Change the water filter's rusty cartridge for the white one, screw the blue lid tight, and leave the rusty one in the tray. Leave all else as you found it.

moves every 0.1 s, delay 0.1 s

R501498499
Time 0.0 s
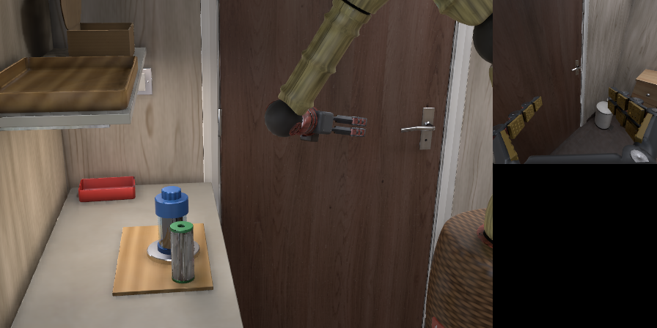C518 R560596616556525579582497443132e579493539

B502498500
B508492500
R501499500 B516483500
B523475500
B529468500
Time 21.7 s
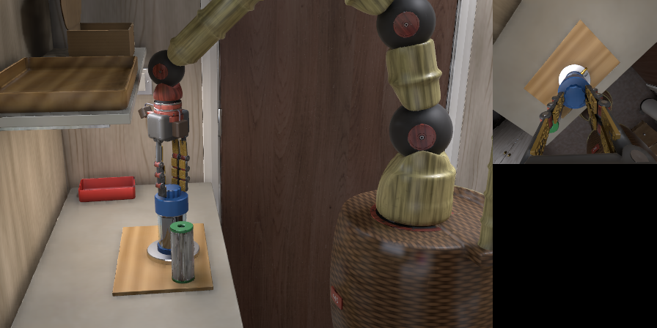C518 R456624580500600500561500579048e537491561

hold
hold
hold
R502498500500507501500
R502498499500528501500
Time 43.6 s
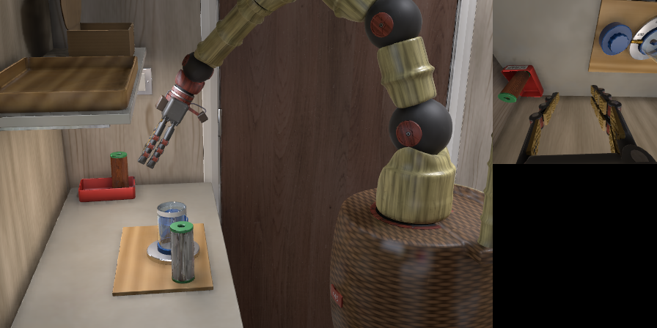C518 R434623634449586490521501402070e537502591

R523498448500493498500
R524497448500492498500
R524497449500492497500
R523498449500493497500
R523499449500493498500
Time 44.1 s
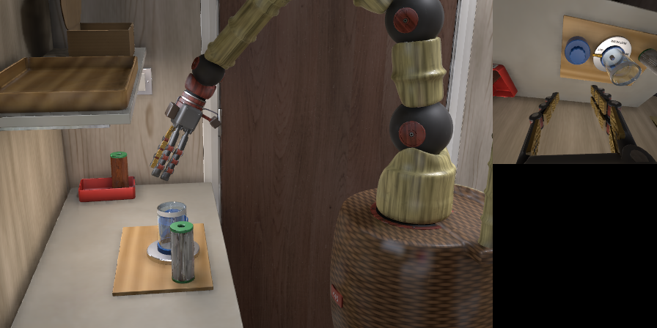C518 R446623608454588485533501406070e545494578

R523499448500493498500
R523497449500493498500
R524497449500492497500
R523498449500492498500
R523498449500493498500
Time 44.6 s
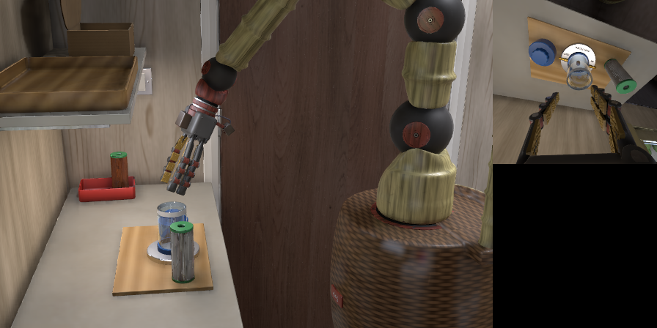C518 R459622579460590481546501411070e556487563

R523498450500493498500
R523497451500493498500
R521498454500493498500
R517498463500495498500
R512498474500496499500
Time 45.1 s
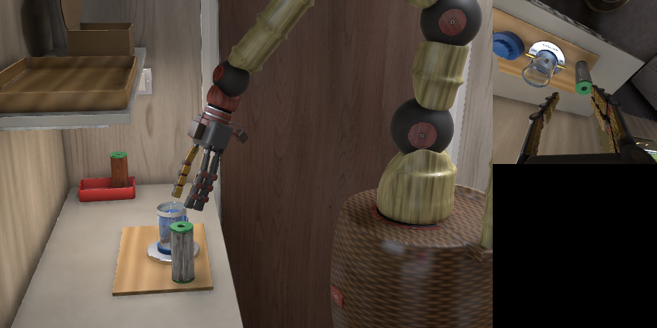C518 R469622554465591478555501417070e564483554

R507498487
hold
hold
hold
hold
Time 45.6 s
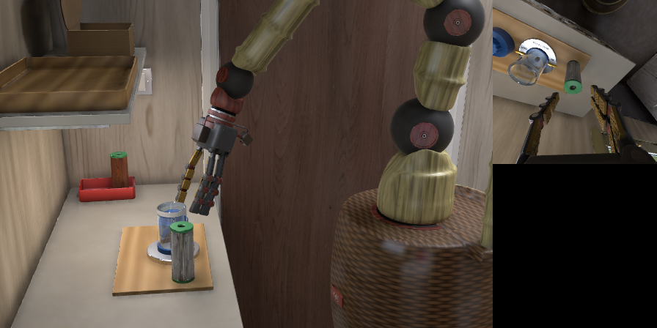C518 R471622551466591477557501418070e565482553

hold
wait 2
R500499501
R500499502
hold
R501499501
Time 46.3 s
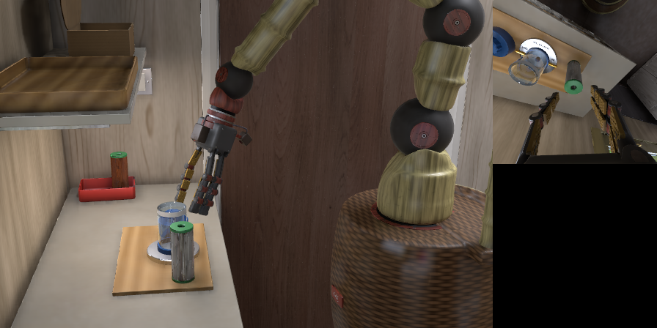C518 R470622552466591477557500418070e565483554

hold
hold
R497509498500500500496
R493518497
R492522496
R493518497500500500500
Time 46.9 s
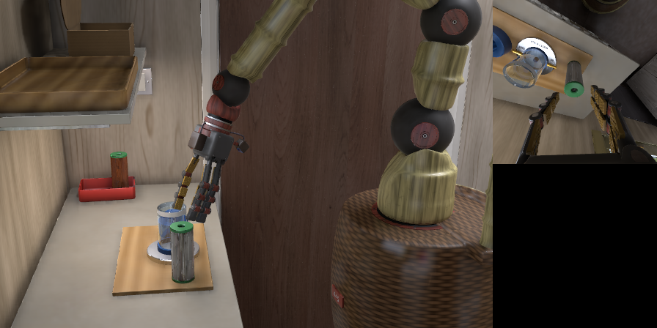C518 R468627551466591477557500418070e561485554

R495515497
R497512496
R499506497
hold
hold
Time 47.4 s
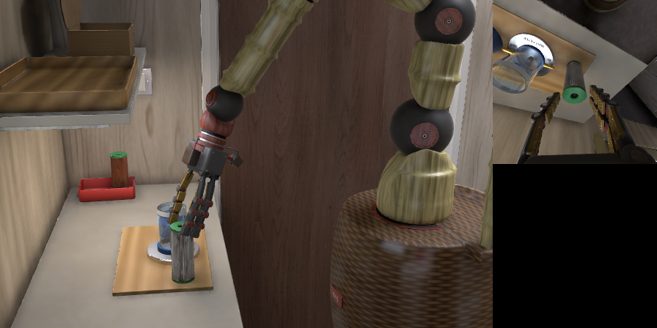C518 R466634549467591477557500418066e554489554

R501499501500500500460
R501499501500500500460
R500499500500500500460
hold
hold
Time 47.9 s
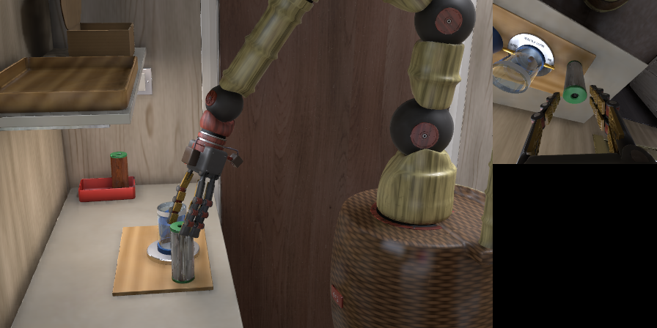C518 R466635549467591477557500418064e554489554

R502498500500500500460
R502498500500500500460
R501498500500500500460
R501498501500500500490
R501498501500500500490
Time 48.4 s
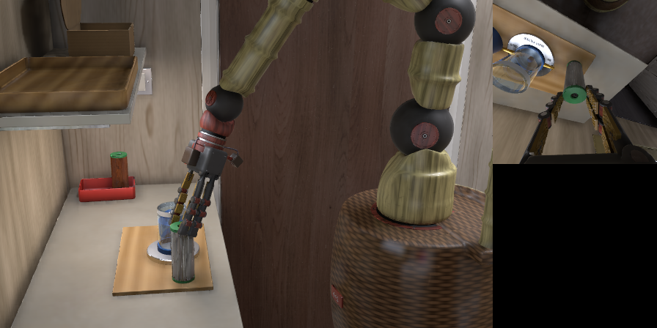C518 R466634549467592477557500418049e554489554

R501499500500500500490
hold
hold
hold
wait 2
R501487500
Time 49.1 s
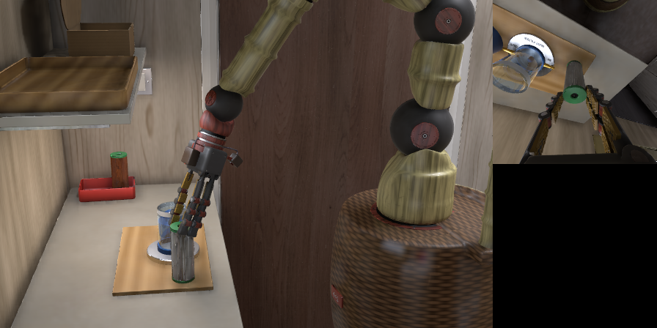C518 R466634549467592477557500418049e554489554

R501473500
R501459501
R502452500
R501448500
R501449501500500500500
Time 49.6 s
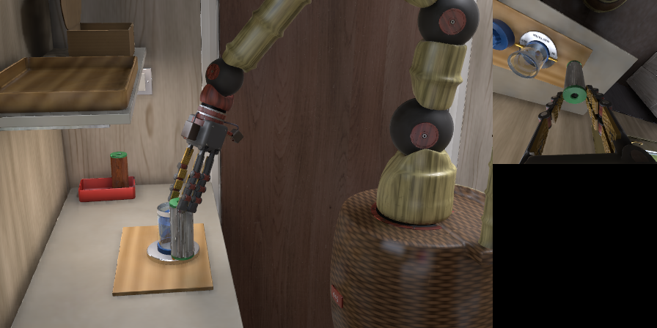C518 R466615549467591477557500418049e565480553

R498451508500502500500
R496455517500503500500
R492468528500506500500
R488481538500508500500
R486492543500509500500
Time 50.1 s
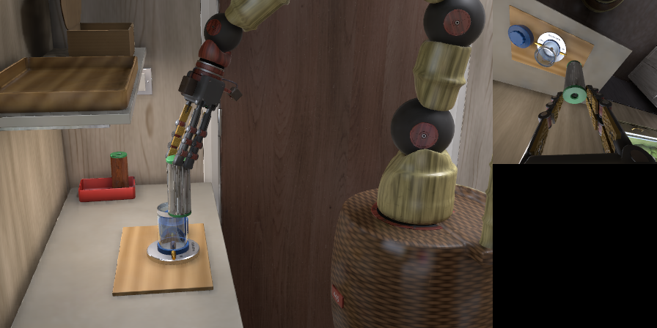C518 R463596560465591480550500414049e572476553

R486497544500510500500
R488500542500509500500
R490501537501508501500
R494506524501506501500
R498510511
